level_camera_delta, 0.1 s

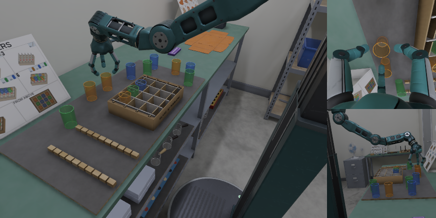R -246 452 873, -2 100 6, 34 6 -94, 67, tips 0 -42 153, 36 21 153, -36 21 153. Base. Camera 569, 3 61 79, 100 -5 0

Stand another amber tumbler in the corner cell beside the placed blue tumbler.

R499503500501500501501t500500500i500500500m500500500 B500500500
